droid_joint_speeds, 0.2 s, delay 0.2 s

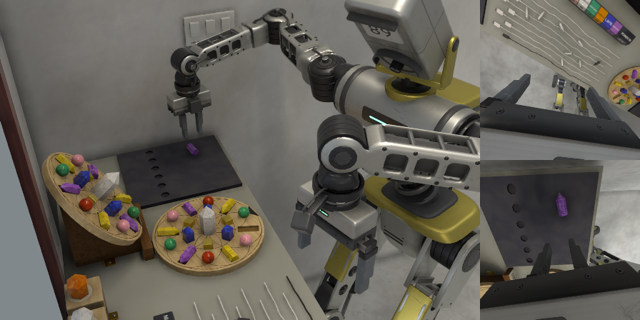R joints 74 111 -81 107 -86 83 -87, 248 -545 924, -1 0 -100, -99 13 1, 33. L joints 128 38 -109 83 -62 99 -137, 470 211 1129, 0 0 -100, 0 -100 0, 110. Torso joints 387. Base. Camera 931 624 1728, -49 -67 -56, -80 60 -3

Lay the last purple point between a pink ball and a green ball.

[-0.10, -0.04, -0.37, -0.32, 0.07, -0.44, -0.29, 0.70, 0.00, 0.00, 0.00, 0.00, 0.00, 0.00, 0.00, 0.00, 0.000, 0.000, 0.000, 0.00]
